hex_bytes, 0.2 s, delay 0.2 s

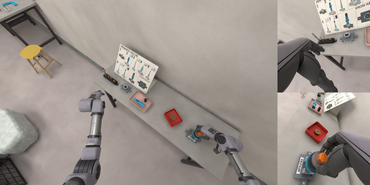R 444 901 121, 2 100 0, -55 1 84, 36, tips 15 21 124, 23 72 125, 5 72 125, -11 40 66, -27 38 59. L -276 817 339, 0 100 0, 4 0 -100, 96, tips 15 12 123, 26 -105 124, 5 -106 125, -16 -106 122, -40 -102 103. Base. Camera 1033, 0 89 45, 100 0 0

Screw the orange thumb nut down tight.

7F97F37FC8167FF2ADA07800800800800800800800800800800800800800800800800800800800800800000800800800800800800800800800800800800800800800800800800
